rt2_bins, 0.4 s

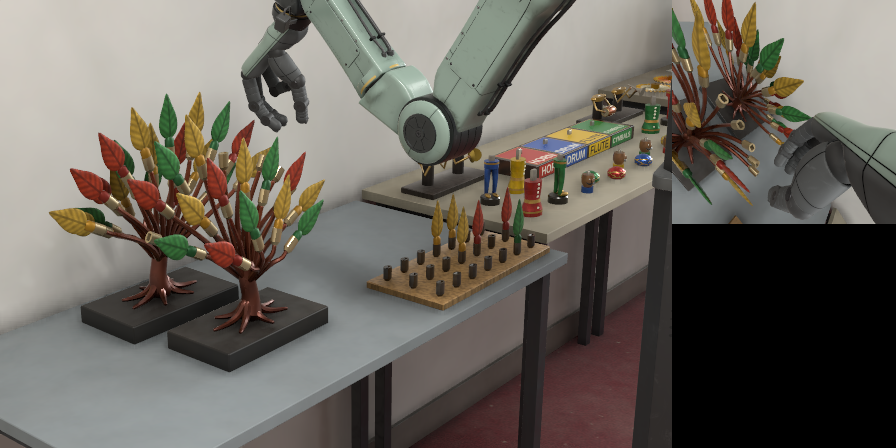R 598 -139 338, -28 -22 -93, 96 -3 -28, 28, tips 19 33 149, 31 79 150, 8 80 150, -14 48 79. Camera -334 1429 780, 45 -83 -33, -88 -47 -1

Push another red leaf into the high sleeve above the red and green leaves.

0 97 65 93 146 139 131 193 128 128 128 128 128 128 128 128 128 128 128 128
